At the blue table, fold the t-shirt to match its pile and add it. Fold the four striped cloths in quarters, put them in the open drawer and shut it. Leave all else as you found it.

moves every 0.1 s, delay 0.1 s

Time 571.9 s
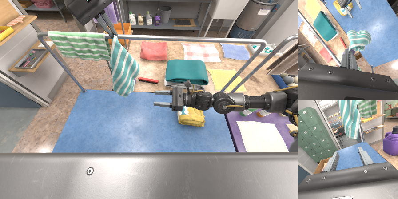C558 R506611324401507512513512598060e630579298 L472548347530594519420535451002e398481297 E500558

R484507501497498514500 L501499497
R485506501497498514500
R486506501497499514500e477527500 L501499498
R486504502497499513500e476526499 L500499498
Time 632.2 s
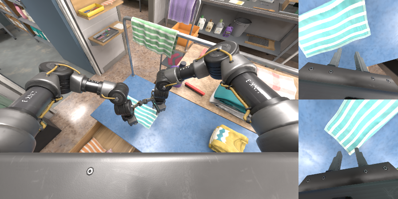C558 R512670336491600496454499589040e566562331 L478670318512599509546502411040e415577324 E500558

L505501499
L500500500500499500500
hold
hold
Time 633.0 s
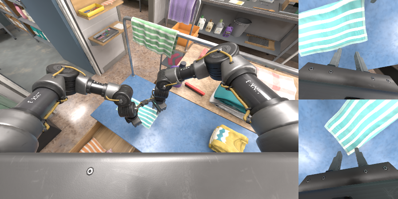C558 R512671336490599495447499585040e566563331 L482671317512599511554503416040e418578325 E500558

R501505502500488501500 L521505498502488499500
R501506501500488501500e499505499 L520505499502488499500
R501505500500488501500e503509498 L519505499502488499500
R501505500500489501500 L518505499501489499500
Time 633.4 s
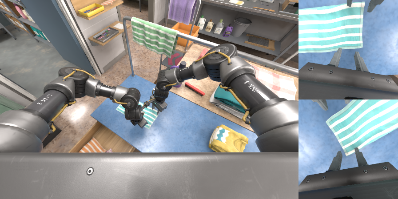C558 R512673337490599493434498575040e565564331 L490673316511598515567504426040e426582324 E500558

R502505500500489501500 L517505500501489499500e520506499
R502506499500490501500 L515506500501490499500e519506498
R501506498500490501500 L514506501502490499500e517506497
R501505498500491501500 L514505501502491499500
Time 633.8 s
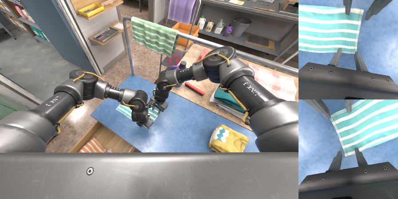C558 R513675337489599492423497564040e566566330 L496675317510598518577504437040e435585324 E500558

R501505498500492501500 L513505501501492499500
R501505498500493501500 L511504501501493499500
L506503501
L502501500500498500500
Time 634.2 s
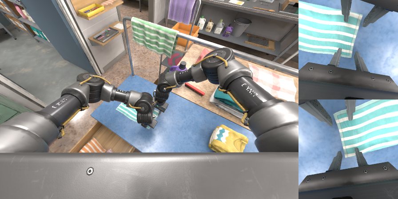C558 R513678336489599491416496555040e565567330 L501678317509597521584504446040e440588322 E500558

hold
hold
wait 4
L499500500
hold
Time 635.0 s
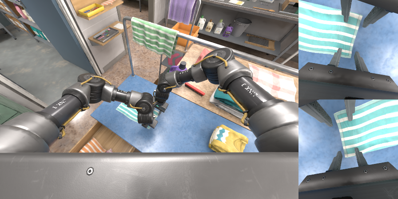C558 R513678336489599491416496555040e565567330 L501678317508597521585504447040e441588322 E500558

hold
hold
R501502500 L501502501
R501505500 L501504501
R501508500500499500500 L501507501
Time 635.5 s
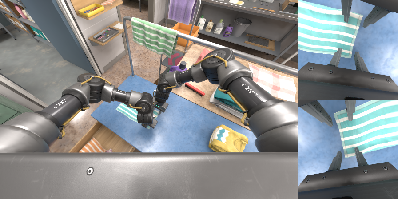C558 R513678336489599491416496555040e565567330 L501678317508597521585504447040e441589322 E500558

R501509500 L501508501
R502509500 L501509501501500499500
R502509500 L501509502
R501508501 L500508501
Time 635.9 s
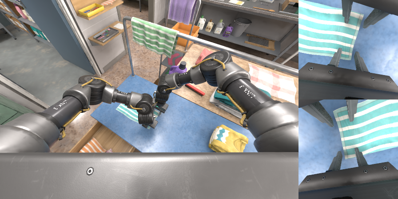C558 R514681336489599490416496554040e565570329 L502681318509597521585504447040e441590321 E500558

R500506501e499508498 L501506501
R501503500500500499500e501506498
hold
hold
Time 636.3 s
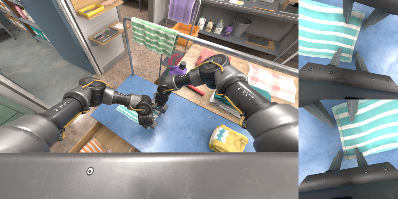C558 R514684336490599490416496554040e564573328 L502684318509597522585504447040e441592320 E500558

hold
hold
R499501500 L500501500
R499502500 L500502500
R500503500 L500503500
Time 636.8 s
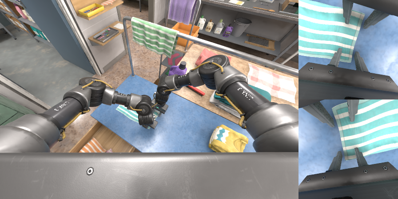C558 R514684336490599490416497554040e564573328 L502684318509597522585504447040e441592320 E500558

R500503500 L500503501
R500503500 L500503501
R499503499
R499503499 L500502500
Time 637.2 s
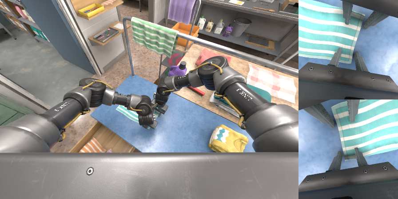C558 R514686336490599490416497554040e564574328 L502685319509597522585504447040e441593319 E500558

R499503499 L500503500
R500503499
hold
hold
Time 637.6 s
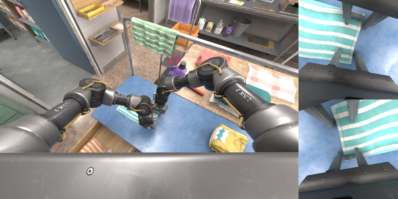C558 R514686337490599491416497554040e563575328 L502686319509597522585504447040e441593320 E500558

L500502501499500500500
R500503499499500500500
hold
L500502500500500499500
R500503499499500500495 L500503500500500499495
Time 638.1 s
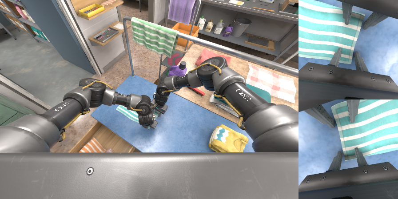C558 R514686337490599490416497554040e563575328 L502686319509597521585503447040e441593320 E500558

hold
L500503501500500500495
L501502500
R501503499500500500497
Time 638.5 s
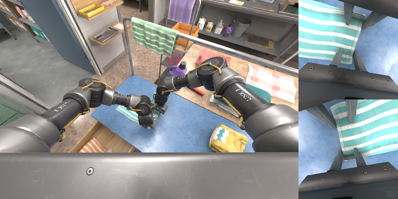C558 R514686337490599490416497554035e563575328 L502686319510597522585503447034e440593320 E500558

L501503500
hold
hold
R501504499
hold
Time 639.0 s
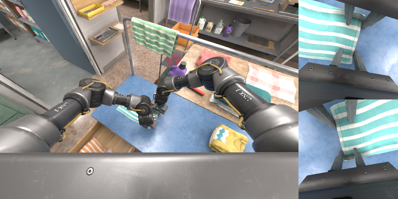C558 R514686337490599491416497554032e564575328 L502686319509597522585504447034e441593320 E500558

R501503499499500500503 L501502500
hold
hold
R501504499499500499497 L501503500
hold
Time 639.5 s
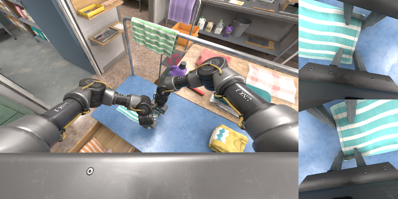C558 R514686337490599490416497554035e564575328 L502686319509597522585504447034e441593320 E500558

R501503499
R501503499 L500502500
hold
R501504499 L501503500
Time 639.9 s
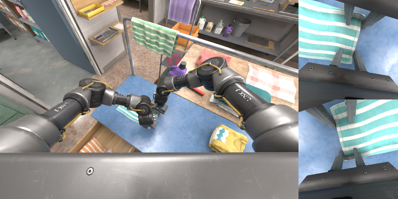C558 R514686337490599490416497554032e563575328 L502686319510597522585504447034e440593320 E500558

R501504499500500500503
R501503499
hold
hold
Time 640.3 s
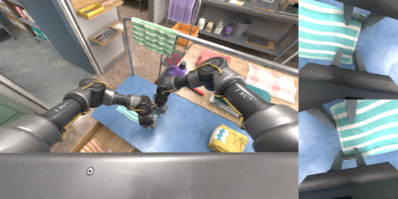C558 R514686337490599491416497554034e564575328 L502686319509597522585504447035e441593320 E500558

R501504499
L500502500
R501503499
L501503500
hold
R501504499
R501504499499500500497
hold
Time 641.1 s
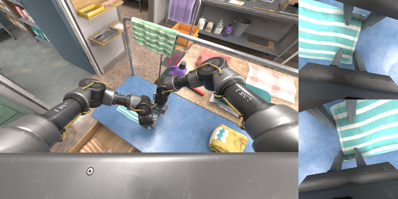C558 R514686337490599491416497554034e563575328 L502686319509597522585504447034e441593320 E500558

hold
R501503499
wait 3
R501504499499500499503 L500502500
hold
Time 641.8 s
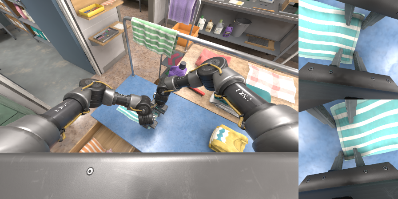C558 R514686337490599490416497554032e564575328 L502686319509597522585504447034e441593320 E500558

L501503500
R500503500500500500500
R500503500500500500497
hold
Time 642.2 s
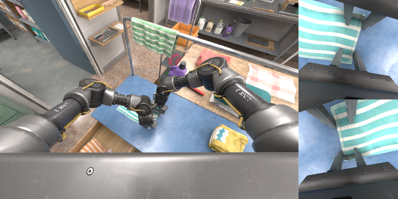C558 R514686337490599490416497554034e563575328 L502686319509597522585504447035e440593320 E500558

hold
R500504500499500500496
hold
R501503499499500500503
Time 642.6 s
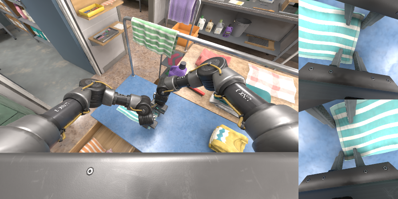C558 R514686337490599490416497554031e563575328 L502686319509597522585504447034e441593320 E500558

hold
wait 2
R501504499
R501504500500500499495 L500502500499500499495
L500503500
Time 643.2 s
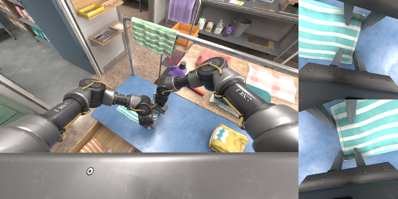C558 R514686337490599490416497554033e564575328 L502686319509597522585504447035e440593320 E500558

hold
R501503499499500500497 L500503500499500500497
L501503500
R501504499
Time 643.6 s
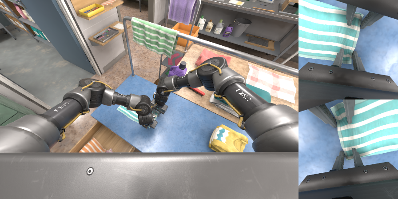C558 R514686337490599490416497554026e564575328 L502686319510597521585503447028e440593320 E500558

R501504499499500500495 L501503500500500500495
hold
L500503500500500499497
R502503499500500499500
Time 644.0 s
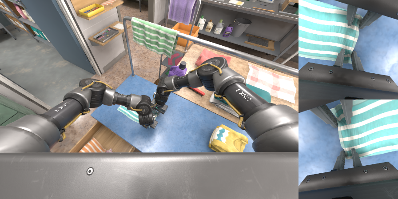C558 R514686337489599490416496554021e564575328 L502686319509597521584504447021e441593320 E500558

hold
R501504499 L501503499499500500500
R501504499499500499495 L501503499499500500495
hold
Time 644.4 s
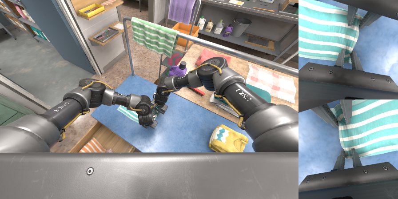C558 R514686337490599491416497554021e564575328 L502686319510597521585503447016e440593320 E500558

hold
R501503499499500500497 L500503500
hold
R502504499
